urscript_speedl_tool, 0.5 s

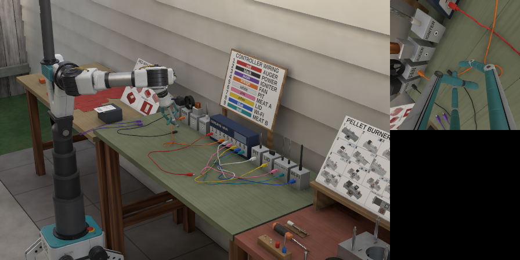R -100 1244 2968, 34 90 26, -73 43 -53, 46, tips 0 53 154, 15 9 200, -16 9 199. Base. Camera 1330, 0 40 92, 100 0 0

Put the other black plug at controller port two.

speedl(in_tool([-0.061, 0.011, 0.040, -0.01, 0.01, -0.01]), a=5)
rq_move(187)
set_thumb([0.000, 0.000, 0.000])
set_index([0.000, 0.000, 0.000])
set_middle([0.000, 0.000, 0.000])
set_base([0.000, 0.000, 0.000])
